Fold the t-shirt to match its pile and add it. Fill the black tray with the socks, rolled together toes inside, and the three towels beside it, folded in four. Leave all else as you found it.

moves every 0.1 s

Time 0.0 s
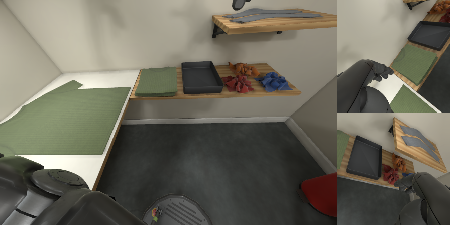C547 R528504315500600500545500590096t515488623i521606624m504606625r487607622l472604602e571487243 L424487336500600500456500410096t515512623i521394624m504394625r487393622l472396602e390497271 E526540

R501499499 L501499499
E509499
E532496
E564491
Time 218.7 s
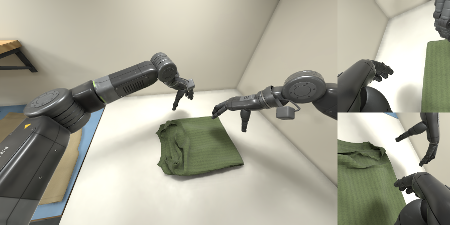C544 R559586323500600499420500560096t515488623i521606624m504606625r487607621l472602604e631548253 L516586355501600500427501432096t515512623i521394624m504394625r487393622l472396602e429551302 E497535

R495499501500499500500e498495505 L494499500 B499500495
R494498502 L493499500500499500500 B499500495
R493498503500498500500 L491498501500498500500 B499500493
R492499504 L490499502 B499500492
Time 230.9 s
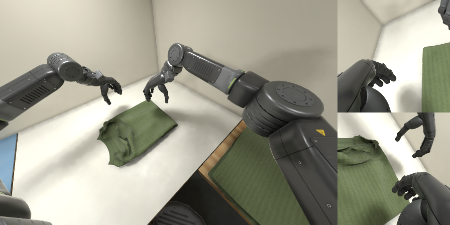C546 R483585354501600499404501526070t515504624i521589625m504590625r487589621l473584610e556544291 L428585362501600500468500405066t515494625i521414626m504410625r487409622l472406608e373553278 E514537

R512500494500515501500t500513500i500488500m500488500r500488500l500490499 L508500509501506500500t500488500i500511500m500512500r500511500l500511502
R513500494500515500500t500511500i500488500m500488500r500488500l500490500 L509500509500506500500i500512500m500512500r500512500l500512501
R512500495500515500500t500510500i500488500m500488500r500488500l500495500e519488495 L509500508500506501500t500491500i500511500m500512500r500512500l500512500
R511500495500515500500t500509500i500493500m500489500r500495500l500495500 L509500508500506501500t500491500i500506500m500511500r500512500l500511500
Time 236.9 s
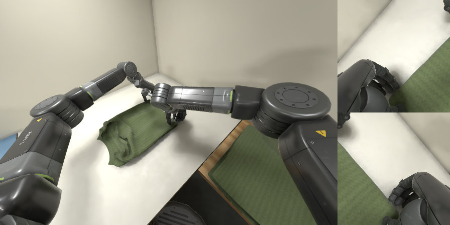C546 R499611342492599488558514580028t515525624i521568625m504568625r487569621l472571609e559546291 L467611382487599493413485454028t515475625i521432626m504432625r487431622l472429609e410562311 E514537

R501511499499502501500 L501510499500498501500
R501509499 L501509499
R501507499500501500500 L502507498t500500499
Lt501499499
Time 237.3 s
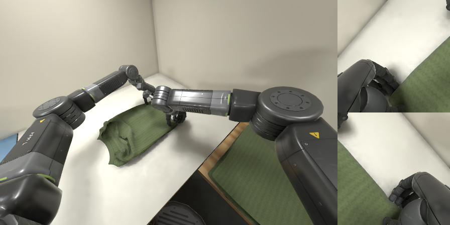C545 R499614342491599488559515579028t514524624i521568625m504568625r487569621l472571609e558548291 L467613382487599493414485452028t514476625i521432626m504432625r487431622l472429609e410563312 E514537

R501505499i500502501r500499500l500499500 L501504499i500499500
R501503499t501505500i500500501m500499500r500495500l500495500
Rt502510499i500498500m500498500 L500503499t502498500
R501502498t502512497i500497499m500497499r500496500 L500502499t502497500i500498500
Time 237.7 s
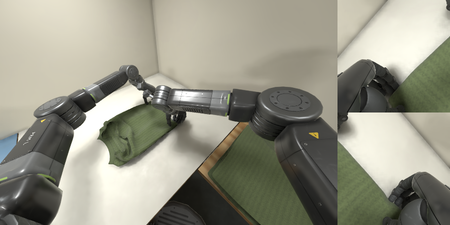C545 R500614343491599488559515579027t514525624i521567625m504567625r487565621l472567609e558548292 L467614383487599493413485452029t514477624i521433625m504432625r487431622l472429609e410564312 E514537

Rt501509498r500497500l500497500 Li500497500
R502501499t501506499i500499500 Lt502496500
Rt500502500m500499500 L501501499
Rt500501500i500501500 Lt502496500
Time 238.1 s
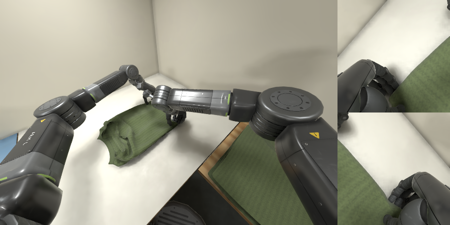C545 R500613342491599487559516579022t515528624i521566625m504565624r487563621l472564609e558548292 L467613383487599493414485452029t515476624i521432625m504432625r487431622l472429609e411563312 E514537

Rt500501500i500501500r500499500 Li501498501
Rt500501500
Rt500501500m500500501
hold
Rt501500500
Ri500501501 L501502498i500499501
Rt500502500i500500501 Lt501495499i499502500m500502500r500503500l500502500
R500502498t501509498i500496499m500498499 L500502498t500494500i499506500m500505500r500506500l500505500
R500502497t501519495i500491498m500495498l500499500e500506500 L499502497i500507500l500505500
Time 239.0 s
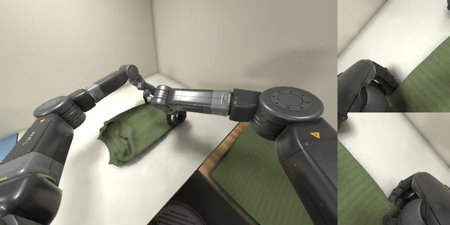C545 R500613342491599487559516579023t515528624i521566625m504565626r487562621l472564609e558548291 L467613383487599493414485452025t515474624i521433626m504434625r487434622l472431609e410563312 E514537

R499502497t502525491i500487496m500493497r500499500e500510500 L498502497m499505500r500506500l500506500
R500502498t502523492e500512500 L498502498t500500499i500507500m499505500r500506500l500506500
R499501498i500492497m500495498r500498500l500498500e500511500 L498502498i500508499m500505500r500506500l500506500
R500501497t501512496i500492498m500496499r500498500e500509500 L497502497i500509499m500506500r500506499l500506500
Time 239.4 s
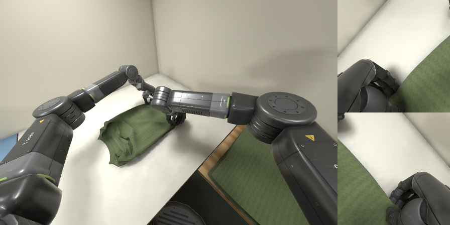C545 R499614342491599487560516579003t516542620i521560624m504561624r487560621l472563609e559552292 L467614382487599493414485452019t515474624i521440626m504440626r487442622l472439610e410563311 E514537

R499501496r500498500l500498500e500509500 L497502497i500508499m500506500r500506499l500506500
Rt501512496i499491498m500495499r500498500l500498500e499509500 L497502497i500508499m500506499r500506500l501506500
R499501496t501513495i499489497m500494499r500498500l500498500 L497502497t500499500i500508499m500507499r500505500l501506500
R499501496m500493498r500498500l500498500 L496501498i500508498m500507499r500505500l500506500
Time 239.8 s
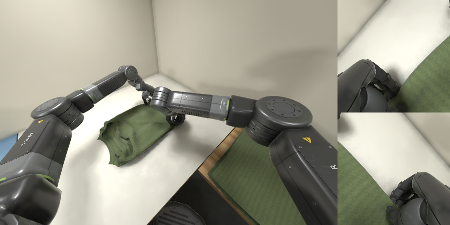C545 R499614341491599488560515579002t516543621i521561625m504560625r487558621l472560609e559554291 L466614382487599493413485452015t515475624i522446626m504446626r487449622l472446610e409563311 E514537

R499501496t501514495i500488496r500498500l501498500 L496502498i499508498r500505500l500505500
R498501496t501514494m501493497r500498500l501498500 L497502498m500506499r500503500
Ri500488496r500498500 L497501498t501486498i499507498m501503499
R499501497t501515494i499487496l500498500 L498501498t502476494i498512495m501505497
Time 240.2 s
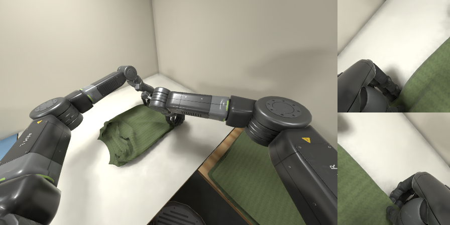C545 R498614341491599488560515579002t517543621i521560625m504560625r487556622l473558609e558554291 L465614381487599493414485452012t515477625i521450626m503450626r487453622l472451610e408564311 E514537

Lt503468490i498516493m501507496
Rm500492497r500499500
Rt501515493i499486495
Rr500498500l500499500 Lt503473490m501508496
Rt501516493m500492497 Lt503472490
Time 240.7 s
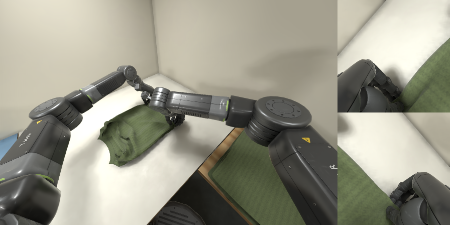C545 R498614341491599488560515579001t517544621i520560625m504559625r487554622l472556609e559554292 L465613381487599492414485452003t515470624i521453624m504451625r487453622l472451610e408563311 E514537

Lm501509496
hold
Ri500485495m501492497 Lt503472490
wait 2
R500497498500500500500m500491497r500499500l500499500 L499498498
R499492497501500499500t501517492m500491496 L498493497501500499500
R497486496502500498500 L497488496502500497500
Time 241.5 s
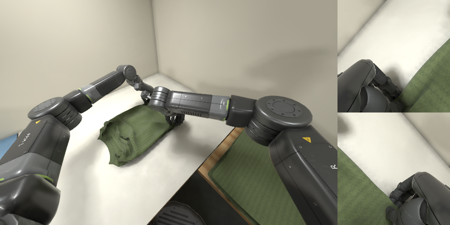C545 R498613340491599488560515579001t517543622i522560625m504558626r487553622l472555609e558554291 L465613381487599492414485452002t515470624i521453625m504451626r487453622l472451610e407563310 E514537

R496482495503500498500i499485495r500499500 L496483495502500496500t503472490
R496480494503500498500 L495480494502500496500i498514493
R496480494503500498500t501518492 L495479494502500497500
R495481494503500498500m501491496l500499500 L494481493502500497500t503472490
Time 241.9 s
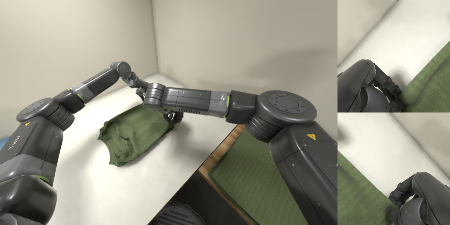C545 R496605339494600492560510579001t517543622i522559626m504558626r487552622l472554609e557550291 L463606379492600495413491452002t515468624i522452625m504451626r487453622l472451610e402562307 E514537

R494482493503500498500r500499500 L494482493502500497500i497515493
R494482493502500498500i498485494 L493482493
R493483492502500498500 L493482492501500498500
R493483491502500498500 L493482491501500497500
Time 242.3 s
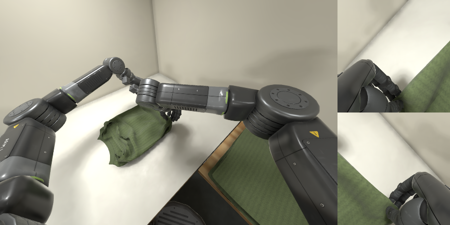C545 R494599336497600496560505580001t517543622i521559626m504557626r487552622l472553609e555546291 L460599377495600498413494452002t515467624i521450625m504450626r487453622l472451610e398560305 E514537

R492484491503500498500 L492483491502500497500
R493485491e491489499 L492485492
R494488492502500499500 L493488493501500498500
R495490494 L495490494
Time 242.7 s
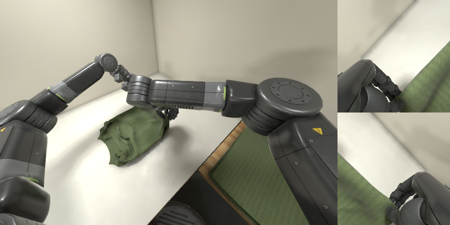C545 R491593334499600499560501580001t517543622i521559626m504557626r487552622l472553609e552542291 L457594374499600500413499451002t515467624i521450625m504450626r487453622l472451610e394559302 E514537

R496493495 L496493495
L498495497
hold
hold
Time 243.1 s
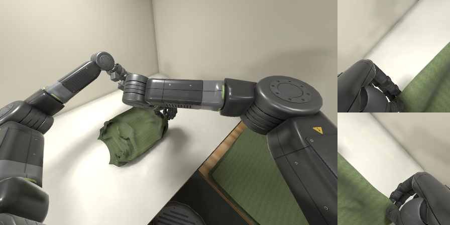C545 R489592333499600499560501580001t517543622i521559626m504557626r487552622l472553609e551541291 L456592373499600500413499451002t515467624i521450625m504450626r487453622l472451610e392559301 E514537

hold
R501492498502500498500 L500492497501499498500
R501485497504499497500 L500485495502499497500
R501476496505499497500e496478496 L499476494504499495500e491493493
R503472495506499496500e498469493 L499471493504499494500
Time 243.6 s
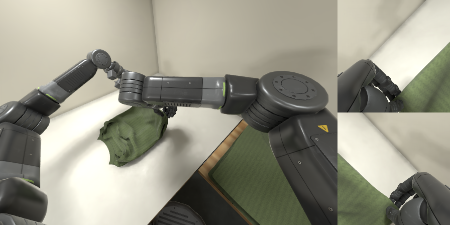C546 R489588332502600502560497580001t517543622i521559626m504557626r487552622l472553609e550537290 L456588372502600501413502451002t515467624i521450625m504450626r487453622l472451610e390557299 E514537

R504468495507499495500e495471493 L500468492504499493500
R504468495507499495500e496476493 L501468492504499493500
R504469495506499495500e497481494 L501468493504499493500
R504469495507498495500e496475491 L502468494504499493500
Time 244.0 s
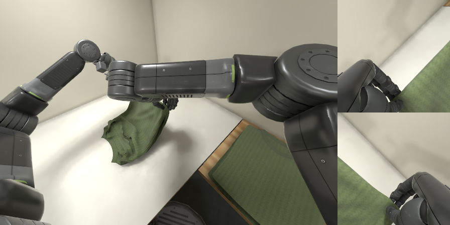C546 R491576331508599511558486580000t517543622i521559626m504557626r487552622l472553609e549526287 L456576370512599507415514450002t515467624i521450625m504450627r487453622l472451610e386554296 E514537

R504470494507498495500e498471488 L503470493504499493500
R505470495507499496500e499473488 L503469494504499493500
R506469496506498497500e501479490 L504469494504498494500
R507469496505497497500e503480490 L505467494504497495500
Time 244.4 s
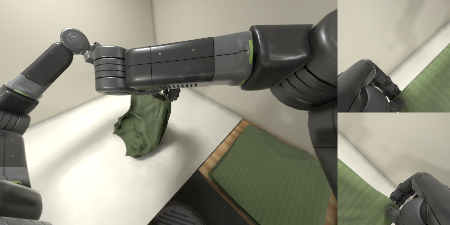C546 R493564330514597521555475579000t517543622i521559626m504557626r487552622l472553609e550516283 L457564368521597513417524450002t515467624i521450625m504450627r487453622l472451610e385553294 E514537

R508469496504497497500e504475486 L506469494503497496500
R509468497504497497500e504473484 L507468495503497495500
R511468498505497497500e507477485 L508468496503497495500
R512469499505497497500 L508468496503497496500
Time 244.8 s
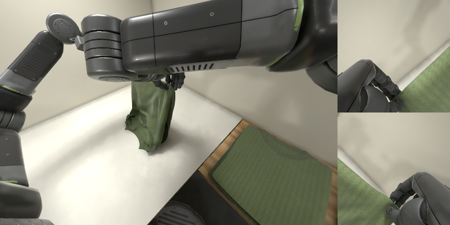C545 R496550330517594528550467580000t517543622i521559626m504557626r487552622l472553609e552506277 L460550367527594519422533447002t515467624i521450625m504450627r487453622l472451610e385550294 E514537

R514469500505497498500 L509469496503497496500
R515469500504497498500 L511469496503497496500
R515470499505497498500 L511470495503497496500
R515471499505497497500e512487488 L511471495504497496500
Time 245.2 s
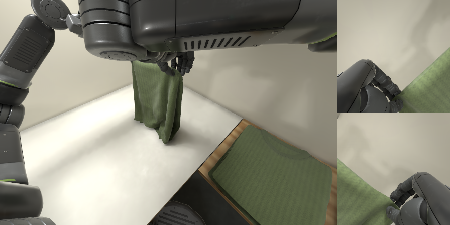C546 R502538330519592535545460580000t517543622i521559626m504557626r487552622l472553609e558501273 L463538366531592523426539445002t515467624i521450625m504450627r487453622l472451610e386547295 E514537

R516473500505497497500e512483484 L511473494504497495500
R518475500505497497500e512481481 L512474494503497495500
R518477499505497498500e515485483 L513476493503496496500
R520478498504496498500e519491486 L514477492504495496500
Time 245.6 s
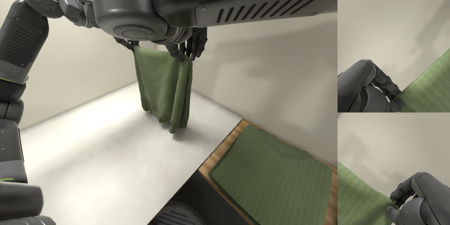C545 R508529331521588542540453579000t517543622i521559626m504557626r487552622l472553609e564495266 L468529364536589529431546444002t515467624i521450625m504450627r487453622l472451610e388544297 E514537

R522479498504494498500e525495488 L516479491504494496500
R524479497505493498500 L518479490504494496500
R527479497505493498500 L520480488503493497500m501511494
R529481496505493498500 L521481486503493497500
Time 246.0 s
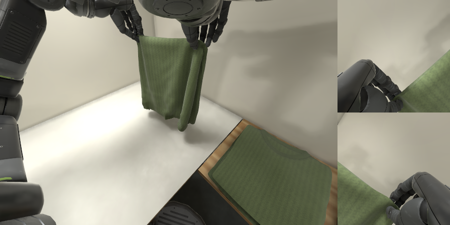C545 R516522331520586548533448579000t517543622i521559626m504557626r487552622l472553609e575493261 L474522361537586536438552441002t514467624i521450625m504450627r487453622l472451610e390541298 E514537

R530483497505492499500e537509490 L522483485504492497500
R530486497505492499500e537511489 L522486485504492496500
R531490498504493499500 L522489485504493496500
R530492498505493498500 L523491485504493497500e509489505
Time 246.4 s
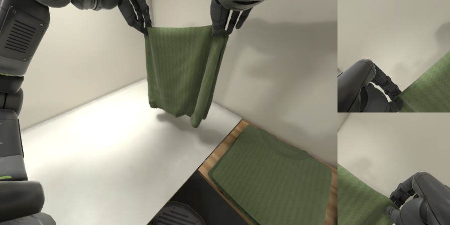C545 R527516331516582555524443578000t517543622i521560626m504557626r487551622l472553609e590497256 L482516357537582544447557438002t515467624i521450625m506449627r487453622l472451610e392537300 E514537

R530493499505492499500 L524493485504492498500
R531494499505491499500 L525494484504491498500
R533496500504491500500 L526496484503491498500
R532496500504491500500 L525496484503491498500
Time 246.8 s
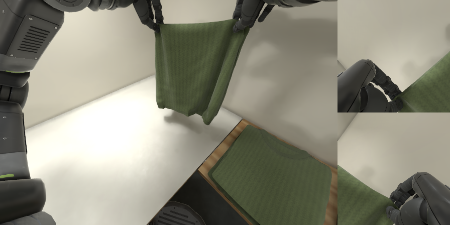C545 R540513331510578562512437577000t517543622i521560626m504557626r487551622l472553609e604504249 L492513351534578553457563435002t515467624i521450625m507449627r487453622l472451610e398532303 E514537

R529497501504492500500e530520480 L523497485504492498500
R525497500504493499500 L520497487504493498500
R519498500503495499500 L515498489502495498500
R513499500502497500500 L510498492501497499500
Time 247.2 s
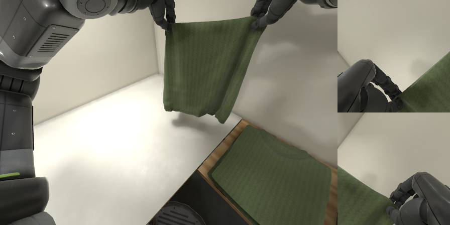C545 R550512332504574567504433574000t517543622i521560626m504557626r487551622l472553609e614511242 L500512346531575559466567434002t514467624i521450625m507449627r487453622l472451610e405529306 E514537

R506499500501498500500 L505499495501498500500
R502499499
hold
hold
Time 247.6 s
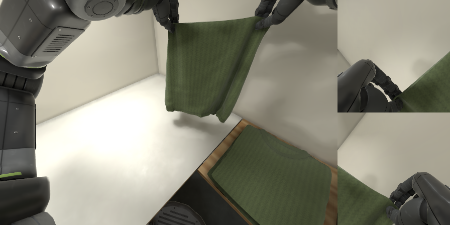C545 R552513332503574567503433574000t517543622i521560626m504557626r487551622l472553609e616513241 L501513345530574560467567434002t514467624i521450625m507449627r487453622l472451610e407528307 E514537

hold
hold
hold
R498498499 L499499499
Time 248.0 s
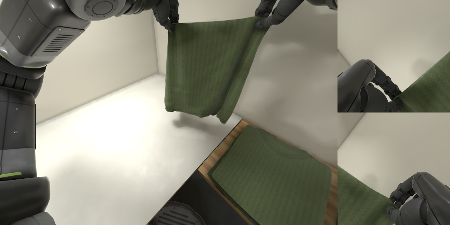C545 R552513332503574567503433574000t517543622i521560626m504557626r487551622l472553609e616513241 L501513345530574560467567434002t514467624i521450625m507449627r487453622l472451610e407528307 E514537

hold
L499499499
L499499499
hold
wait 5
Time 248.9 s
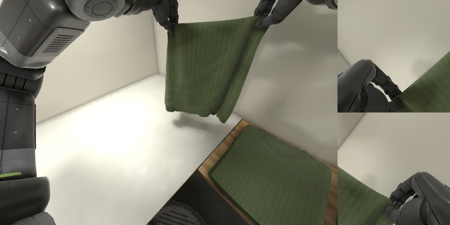C545 R551512332503574567503433574000t517543622i521560626m504557626r487551622l472553609e615513241 L501513345530574560467567434002t514467624i521450625m507449627r487453622l472451610e407528307 E514537

B498500497
B494501487
B487502474
B481504461
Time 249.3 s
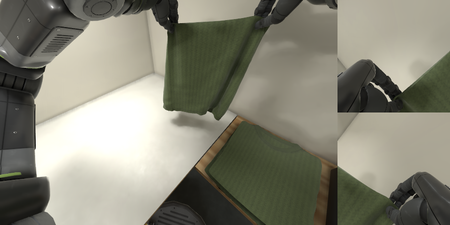C546 R551513332503574567503433574000t517543622i521560626m504557626r487551622l472553609e615512243 L501513345530574560467567433002t514467624i521450625m507449627r487453622l472451610e406527305 E514537

B475505449
B470506440
B466507432
B464508428
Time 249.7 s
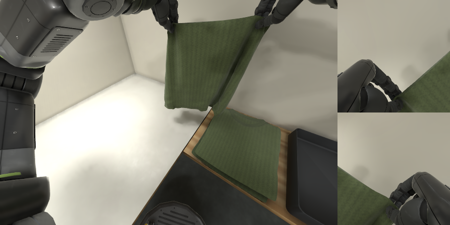C545 R551512332503574567503433574000t517543622i521560626m504557626r487551622l472553609e615513246 L501512345530574560467567434002t515467624i521450625m507449627r487453622l472451610e405528306 E514537

B463508425
B464508426
B465507429
B468507435
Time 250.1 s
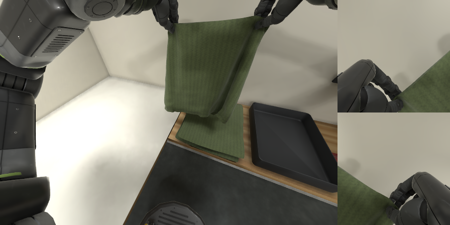C545 R551512332503574567503433574000t517543622i521560626m504557626r487551622l472553609e615513247 L501513345530574560467567434002t515467624i521450625m507449627r487453622l472451610e405528307 E514537

B472506444
B478504455
B484503467
B490502480
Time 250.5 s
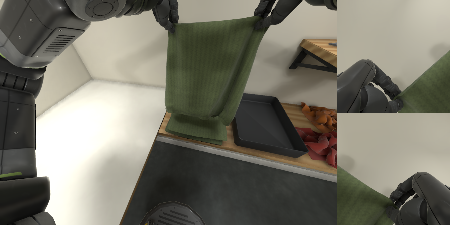C545 R552512332503574567503433574000t517543622i521560626m504557626r487551622l472553609e615513244 L501513345529574560467567434002t515467624i521450625m507449627r487453622l472451610e407528308 E514537

hold
hold
hold
hold
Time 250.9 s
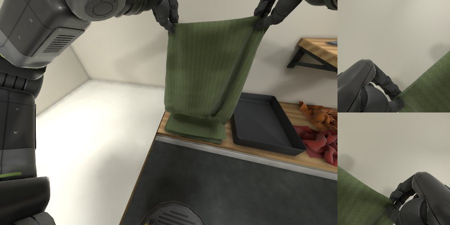C545 R551513332503574567503433574000t517543622i521560626m504557626r487551622l472553609e615513241 L501513345530574560467567434002t515467624i521450625m507449627r487453622l472451610e407528307 E514537

hold
R499498497 L499498497
hold
hold
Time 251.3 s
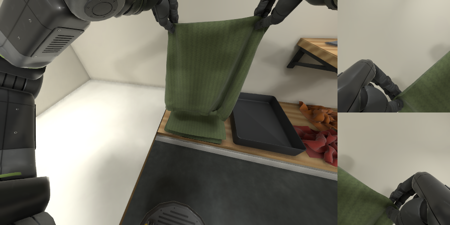C545 R551513332503574567503433574000t517543622i521560626m504557626r487551622l472553609e615513242 L501513345530574560467567434002t515467624i521450625m507449627r487453622l472451610e407528307 E514537

hold
R500499499 L500499499
hold
hold
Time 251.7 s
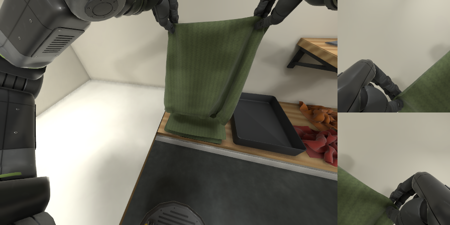C545 R551513332503574567503433574000t517543622i521560626m504557626r487551622l472553609e615513242 L501513345530574560467567434002t515467624i521450625m507449627r487453622l472451610e407528307 E514537

E488490
E466472
E446457
E444455
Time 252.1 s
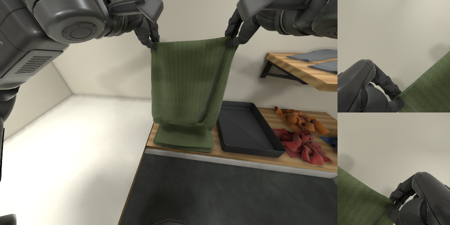C539 R536515338494574567492433574000t517543622i521560626m504557626r487551622l472553609e612515257 L484515343521574564477567430002t515467624i521450625m507449627r487453622l472451610e397530292 E506530

E461469
hold
hold
hold
